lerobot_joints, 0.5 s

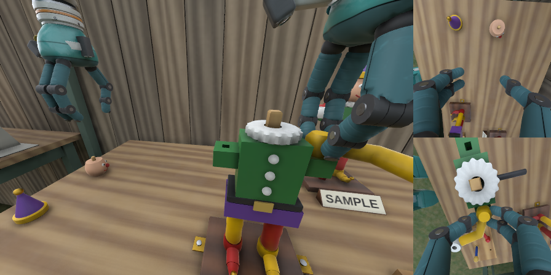R joints 111 45 -81 115 -78 81 -93, 364 -20 1003, 3 2 -100, 100 10 3, 14, tips 0 -14 144, 12 20 146, -12 14 146. L joints 96 106 -85 120 -76 81 48, 359 401 1001, 0 0 -100, 97 26 0, 60, tips 0 39 146, 12 -38 147, -12 -38 147. Torso joints 471. Base. Head 25 22. Camera 191 39 1059, 84 39 -38, 42 -91 0
{"right_j1.pos": 110.5, "right_j2.pos": 45.0, "right_j3.pos": -80.7, "right_j4.pos": 114.7, "right_j5.pos": -78.4, "right_j6.pos": 80.8, "right_j7.pos": -93.3, "right_grip.pos": 11, "right_thumb_x.pos": 0.0, "right_thumb_y.pos": -14.2, "right_thumb_z.pos": 144.3, "right_index_x.pos": 11.5, "right_index_y.pos": 19.8, "right_index_z.pos": 146.4, "right_middle_x.pos": -11.5, "right_middle_y.pos": 13.8, "right_middle_z.pos": 145.6, "left_j1.pos": 95.9, "left_j2.pos": 105.5, "left_j3.pos": -84.7, "left_j4.pos": 119.6, "left_j5.pos": -75.9, "left_j6.pos": 80.7, "left_j7.pos": 48.3, "left_grip.pos": 48, "left_thumb_x.pos": 0.0, "left_thumb_y.pos": 39.2, "left_thumb_z.pos": 145.5, "left_index_x.pos": 11.5, "left_index_y.pos": -38.2, "left_index_z.pos": 146.5, "left_middle_x.pos": -11.5, "left_middle_y.pos": -38.1, "left_middle_z.pos": 146.7, "t1.pos": 470.5, "forward.pos": 0.0, "left.pos": 0.0, "turn_left.pos": 0.0, "pan.pos": 25.0, "tilt.pos": 22.2}

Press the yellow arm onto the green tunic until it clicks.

{"right_j1.pos": 111.0, "right_j2.pos": 45.3, "right_j3.pos": -80.1, "right_j4.pos": 114.9, "right_j5.pos": -77.9, "right_j6.pos": 81.2, "right_j7.pos": -93.1, "right_grip.pos": 0, "right_thumb_x.pos": 0.0, "right_thumb_y.pos": 9.7, "right_thumb_z.pos": 132.4, "right_index_x.pos": 11.5, "right_index_y.pos": -2.0, "right_index_z.pos": 138.7, "right_middle_x.pos": -11.5, "right_middle_y.pos": -4.3, "right_middle_z.pos": 138.7, "left_j1.pos": 96.1, "left_j2.pos": 105.7, "left_j3.pos": -84.6, "left_j4.pos": 119.7, "left_j5.pos": -75.8, "left_j6.pos": 80.8, "left_j7.pos": 48.4, "left_grip.pos": 48, "left_thumb_x.pos": 0.0, "left_thumb_y.pos": 39.5, "left_thumb_z.pos": 145.5, "left_index_x.pos": 11.5, "left_index_y.pos": -38.1, "left_index_z.pos": 146.6, "left_middle_x.pos": -11.5, "left_middle_y.pos": -38.4, "left_middle_z.pos": 146.7, "t1.pos": 470.3, "forward.pos": -0.1, "left.pos": 0.0, "turn_left.pos": 0.0, "pan.pos": 24.9, "tilt.pos": 22.2}
